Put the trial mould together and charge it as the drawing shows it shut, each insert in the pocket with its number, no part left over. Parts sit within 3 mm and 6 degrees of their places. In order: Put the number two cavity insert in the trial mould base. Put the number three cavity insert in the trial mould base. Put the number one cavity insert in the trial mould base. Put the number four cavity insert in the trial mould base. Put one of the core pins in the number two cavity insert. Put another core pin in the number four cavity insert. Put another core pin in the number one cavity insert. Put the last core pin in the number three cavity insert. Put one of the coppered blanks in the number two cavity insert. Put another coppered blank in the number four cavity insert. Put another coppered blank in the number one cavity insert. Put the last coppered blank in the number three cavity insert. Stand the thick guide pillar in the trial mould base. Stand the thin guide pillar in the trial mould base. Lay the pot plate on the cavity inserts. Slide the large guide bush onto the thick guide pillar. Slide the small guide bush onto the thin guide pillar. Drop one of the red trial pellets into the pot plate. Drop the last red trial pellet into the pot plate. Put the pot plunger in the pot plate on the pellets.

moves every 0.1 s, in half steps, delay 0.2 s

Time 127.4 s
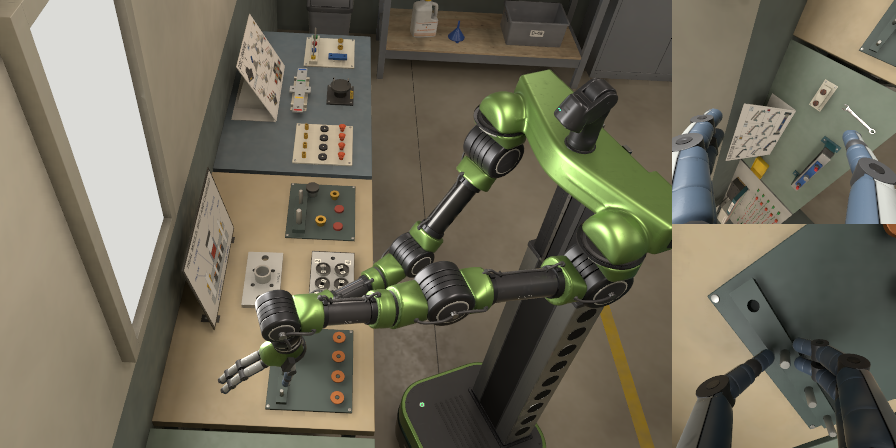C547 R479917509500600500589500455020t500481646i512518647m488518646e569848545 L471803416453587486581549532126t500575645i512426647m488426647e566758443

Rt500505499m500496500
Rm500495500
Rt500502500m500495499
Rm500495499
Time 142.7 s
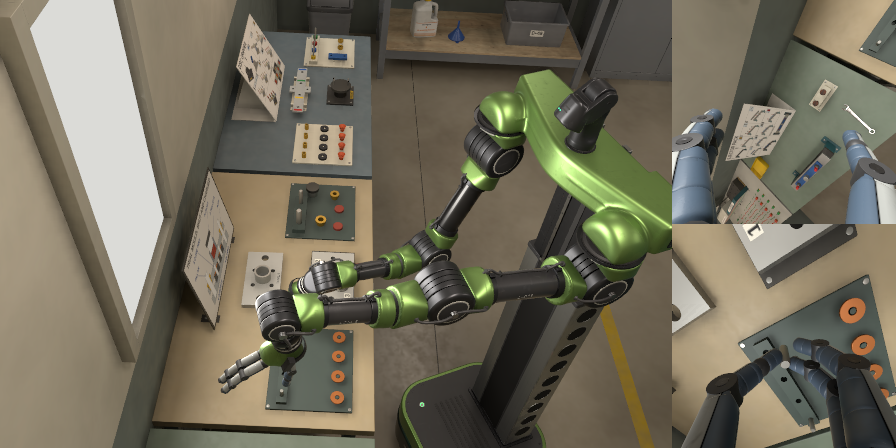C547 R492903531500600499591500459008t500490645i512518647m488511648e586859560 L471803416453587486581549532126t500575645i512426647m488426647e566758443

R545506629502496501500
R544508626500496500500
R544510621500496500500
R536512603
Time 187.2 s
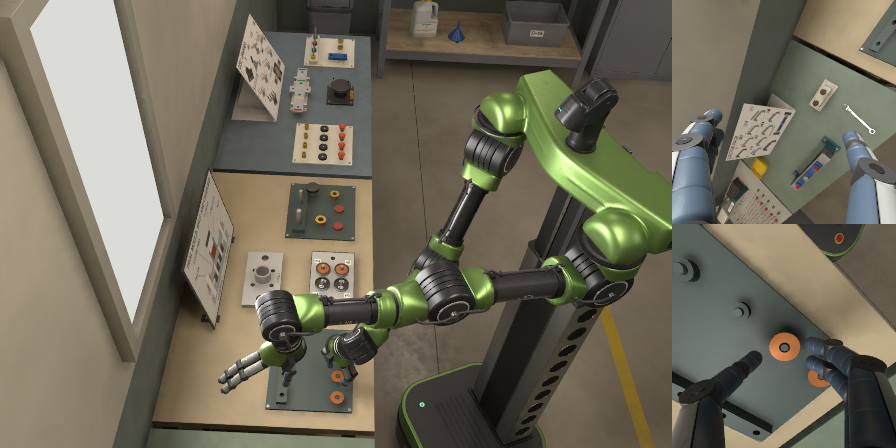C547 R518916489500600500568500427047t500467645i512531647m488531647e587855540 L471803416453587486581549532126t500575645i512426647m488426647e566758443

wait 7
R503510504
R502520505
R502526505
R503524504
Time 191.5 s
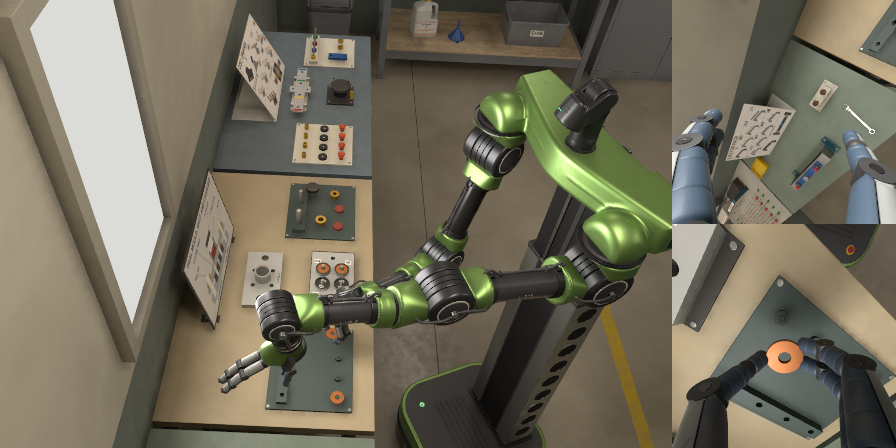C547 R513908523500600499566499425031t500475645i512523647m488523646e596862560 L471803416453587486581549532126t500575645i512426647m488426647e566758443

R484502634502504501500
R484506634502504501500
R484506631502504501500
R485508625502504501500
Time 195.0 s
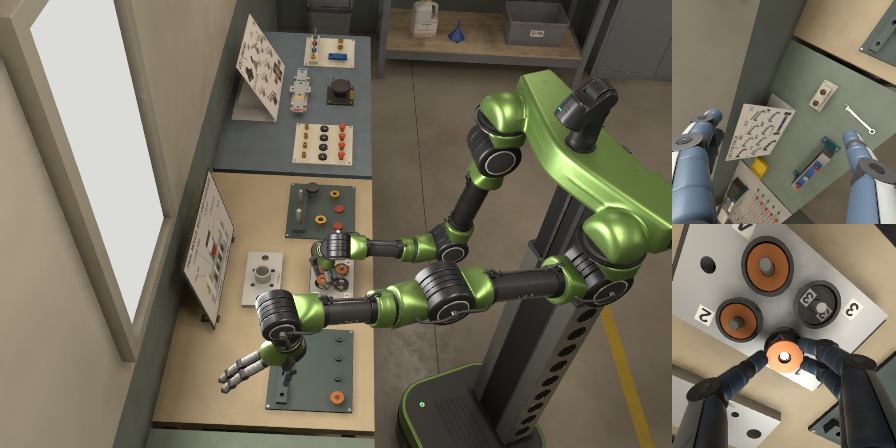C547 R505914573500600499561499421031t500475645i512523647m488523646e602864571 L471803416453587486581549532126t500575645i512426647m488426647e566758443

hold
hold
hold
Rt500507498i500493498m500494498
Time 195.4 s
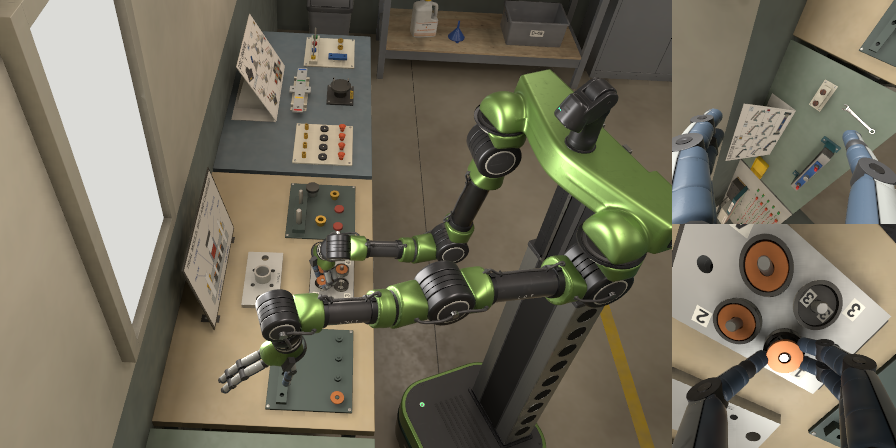C547 R505915573500600500561499421031t500475645i512523647m488523646e602864571 L471803416453587486581549532126t500575645i512426647m488426647e566758443

Rt500502500i500498500m500498500
Rt500499500i500501500m500501500
Rt500498500i500502500m500502500
Rt500497500i500503500m500503500
Rt500497500i500503500m500503500
Rt500498500i500504500m500504500
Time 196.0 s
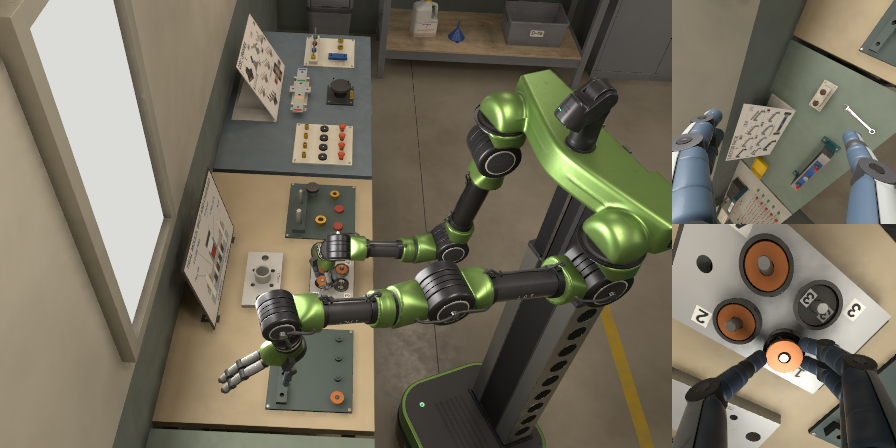C547 R505915573500600500561499421035t500473645i512524647m488525647e602864571 L471803416453587486581549532126t500575645i512426647m488426647e566758443

hold
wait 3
R502496501t500497501i500503500m500502500
R503492499
R502478492
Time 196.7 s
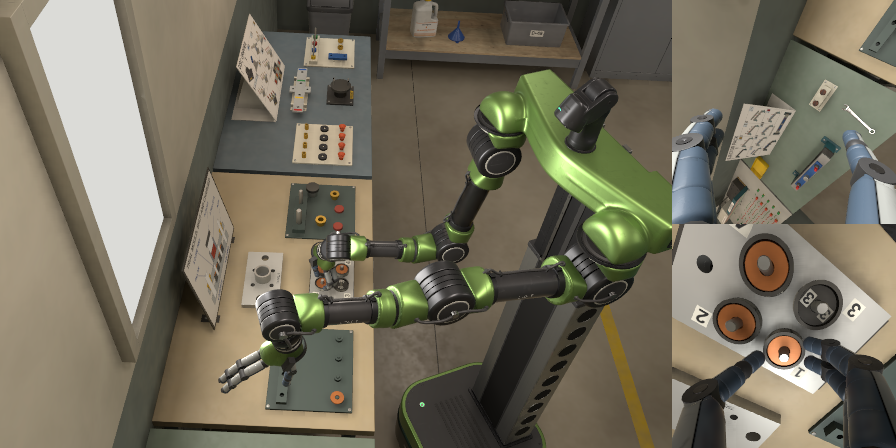C547 R505915573500600499561499421042t500470645i512529647m488529647e602864571 L471803416453587486581549532126t500575645i512426647m488426647e566758443

R505466480t500499500m500501500
R508466454
R511474424
R514486398
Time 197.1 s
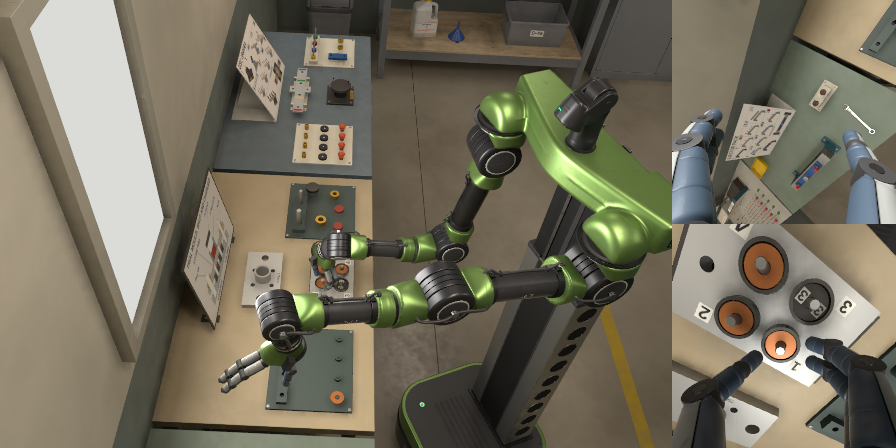C547 R506910569500600499561500421047t500468646i512532647m488531647e602864571 L471803417453587486581549532126t500575645i512426647m488426647e566758443

R517494381
R517498372
R516498369
R516498369
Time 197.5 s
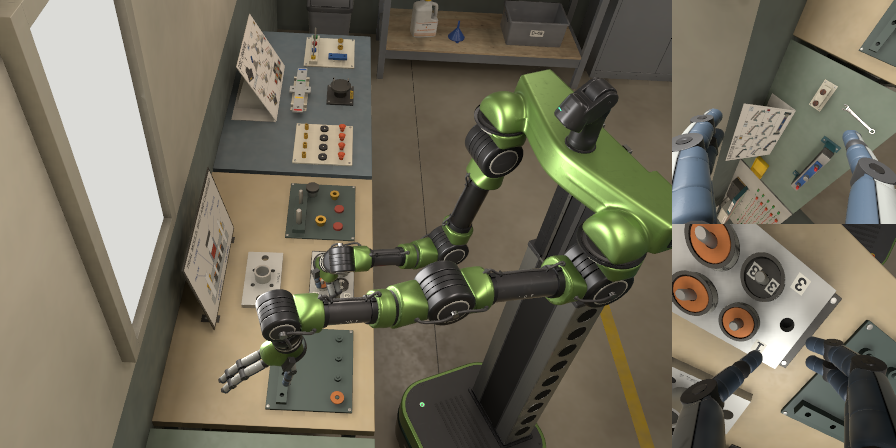C547 R508909551500600500561500421047t500467646i512532647m488531647e600864567 L471803416453587486581549532126t500575645i512426647m488426647e566758443

R517498372
R517498372
R517498372
R518502370
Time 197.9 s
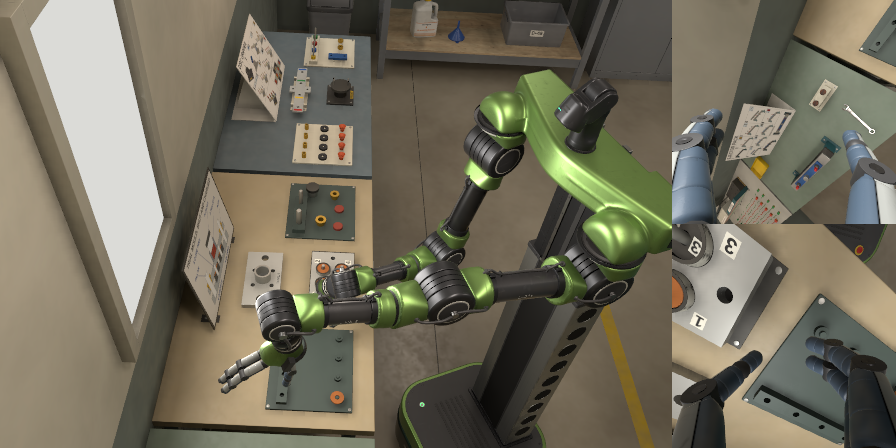C547 R510909531500600500561500421047t500467646i512532647m488531647e596863562 L471803416453587486581549532126t500575645i512426647m488426647e566758443

R518502370
R517504372
R515506371
R517510372
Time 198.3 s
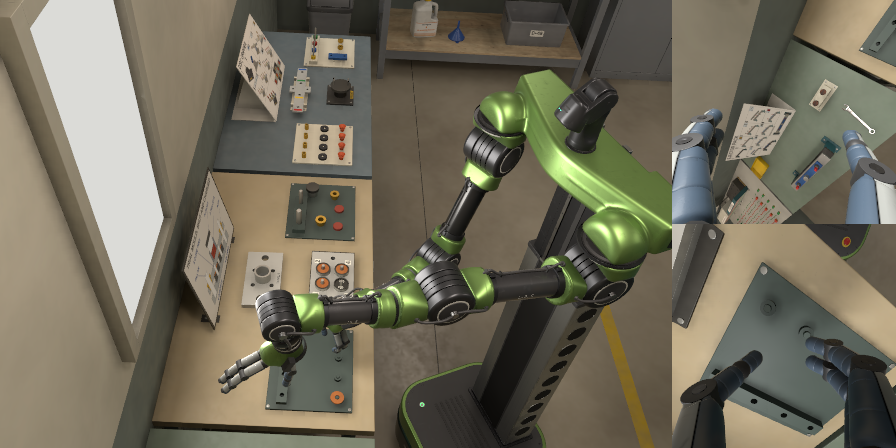C547 R513909509500600500561500421047t500467646i512532647m488531647e591859552 L471803416453587486581549532126t500575645i512426647m488426647e566758443

R516512374
R517514381
R515514392
R513516416
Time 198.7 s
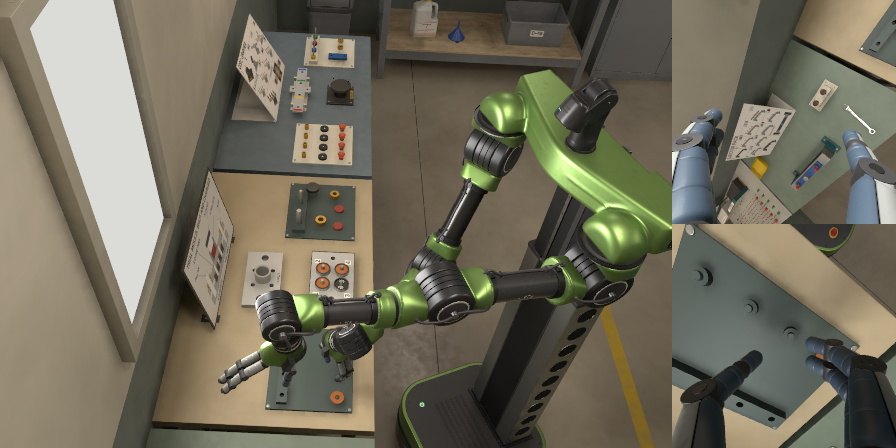C547 R516912484500600500561500421047t500467646i512532647m488531647e584851536 L471803416453587486581549532126t500575645i512426647m488426647e566758443

R510518441
R506516469
R502512488
R502508497
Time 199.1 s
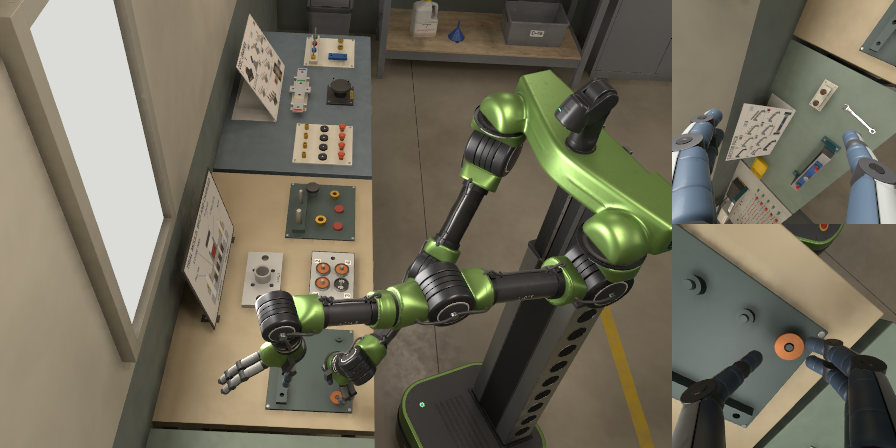C547 R517915473500600500561500421047t500467646i512532647m488531647e581846528 L471803416453587486581549532126t500575645i512426647m488426647e566758443

hold
hold
R501498503500498500500
hold
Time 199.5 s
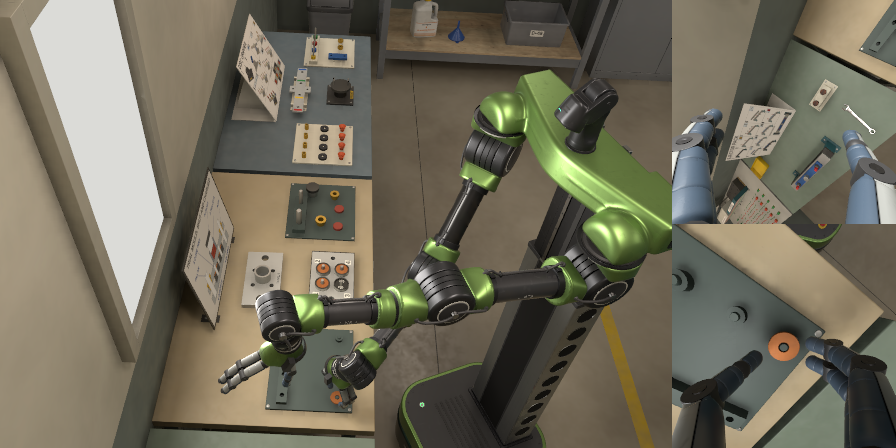C547 R517916472500600500561500421047t500467646i512532647m488531647e580844526 L471803416453587486581549532126t500575645i512426647m488426647e566758443

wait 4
R503498504
hold
hold
hold
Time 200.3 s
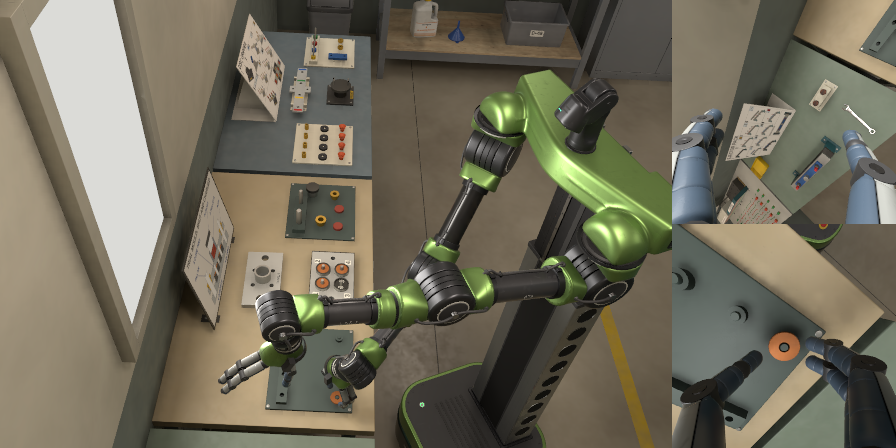C547 R517916472500600500562500422047t500467646i512532647m488531647e580844526 L471803416453587486581549532126t500575645i512426647m488426647e566758443

hold
R501498503
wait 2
R503508504
R503518504
R503524504
R503524504
R501518503
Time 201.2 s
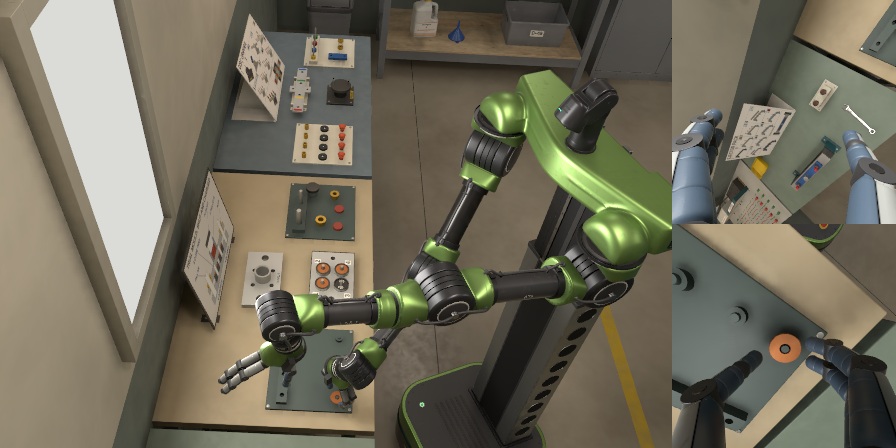C547 R517918472500600500562500422047t500467646i512532647m488531647e580844526 L471803416453587486581549532126t500575645i512426647m488426647e566758443

R501512503
R501506503
hold
hold
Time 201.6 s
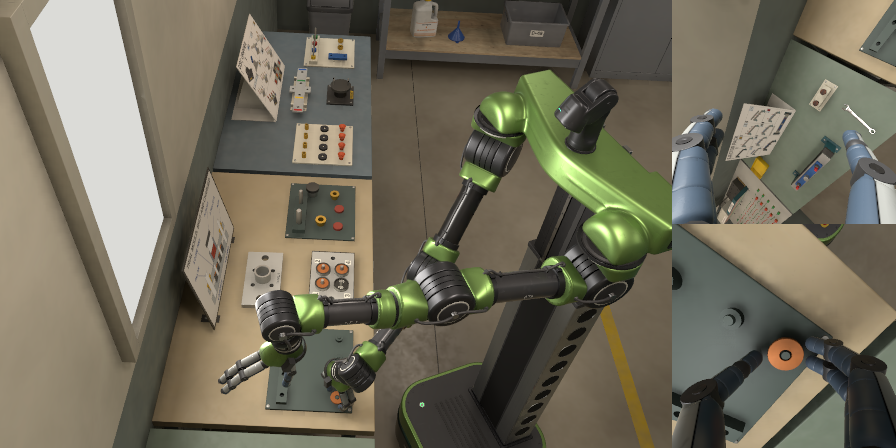C547 R517922472500600500562500421047t500467646i512532647m488531647e579843525 L471803416453587486581549532126t500575645i512426647m488426647e566758443

R503498502
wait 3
Rt500505500i500495500m500496500
Rm500495500
Rt500506500i500494500m500495500
Rt500506500i500494500m500495500
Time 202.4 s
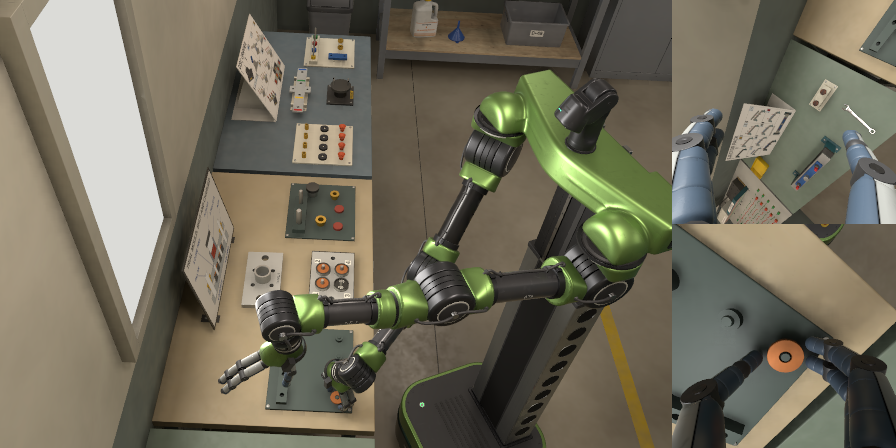C547 R517922472500600500562500422045t500468646i512531647m488531647e579843525 L471803416453587486581549532126t500575645i512426647m488426647e566758443

Rt500506500i500494500m500495500
Rt500501500i500499500m500495500
Rt500503499i500497499m500498500
Rt500508497i500494498m500496498
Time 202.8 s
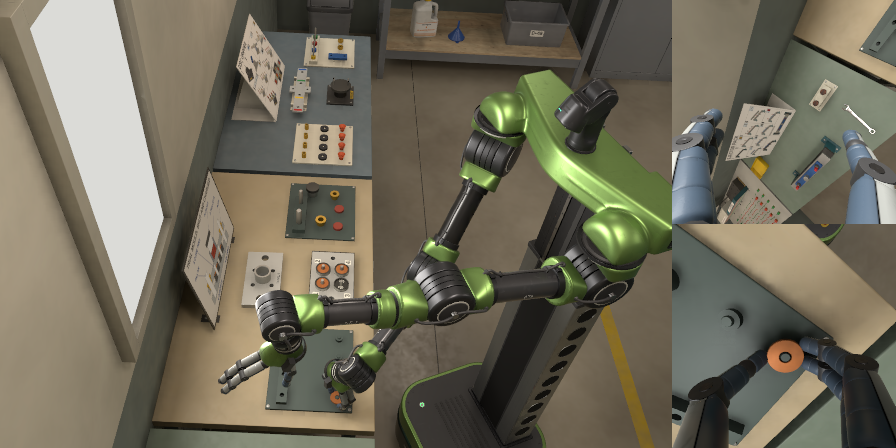C547 R517922472500600500562500422034t500474646i512525647m488525647e579843525 L471803416453587486581549532126t500575645i512426647m488426647e566758443

Rt500512496i500491498m500493498
Rt500512496i500491497m500492497
hold
Ri500490497m500491498
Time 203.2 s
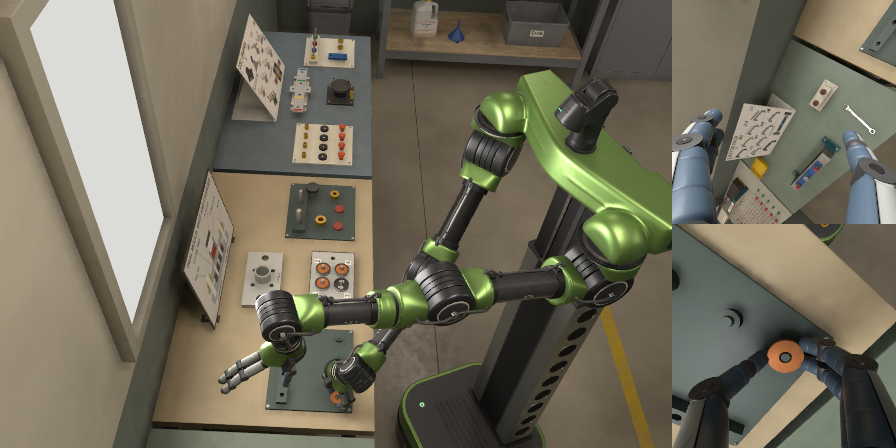C547 R517922472500600500562500422032t500476645i512525647m488525647e579843525 L471803416453587486581549532126t500575645i512426647m488426647e566758443

hold
hold
R501486503
R502474505
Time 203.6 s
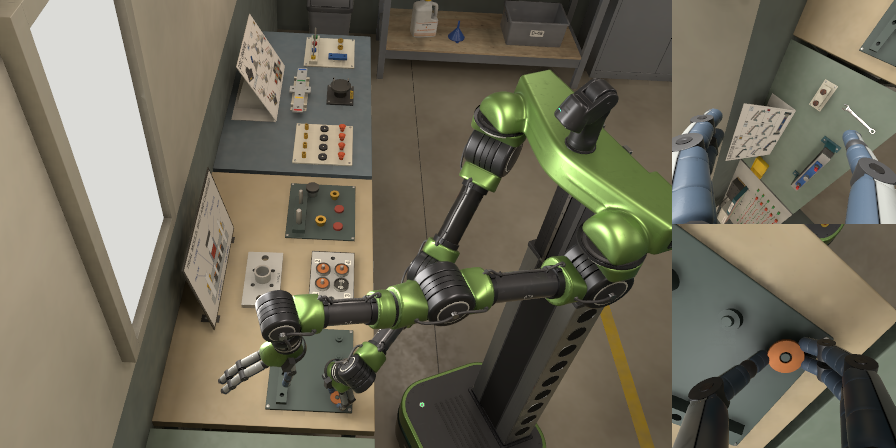C547 R517922472500600500562500422031t500476645i512524647m488524647e579843525 L471803416453587486581549532126t500575645i512426647m488426647e566758443

R503460520
R504452541
R504450574
R506454604
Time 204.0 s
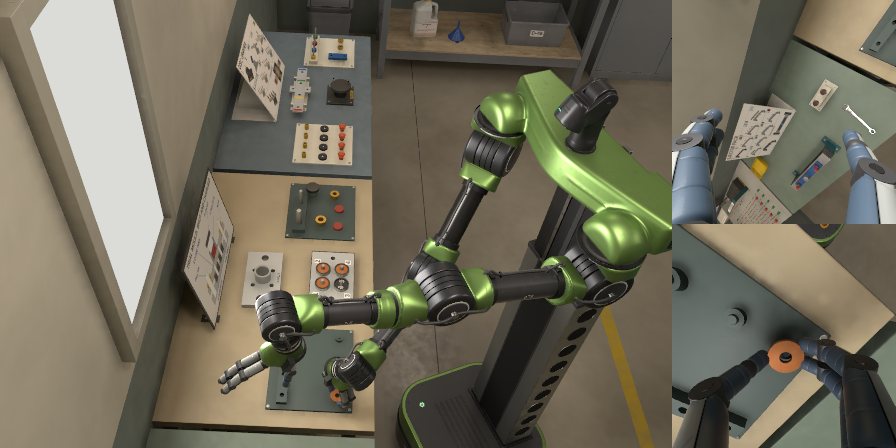C547 R517918473500600500562500422031t500476645i512524647m488524647e581846528 L471803416453587486581549532126t500575645i512426647m488426647e566758443

R506464627
R507470637
R508476640
R507480637500500500500
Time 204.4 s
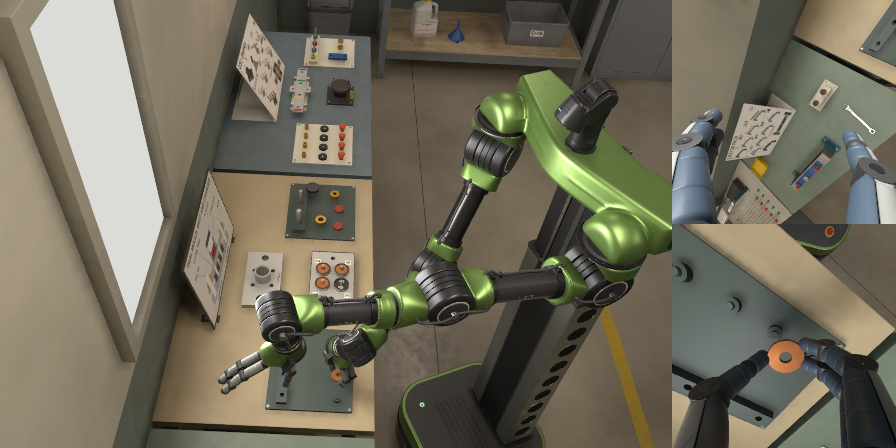C547 R518911487500600499562499422031t500476645i512524647m488524647e586854539 L471803416453587486581549532126t500575645i512426647m488426647e566758443

R507486637
R507490637
R506496639501500498500
R506498639
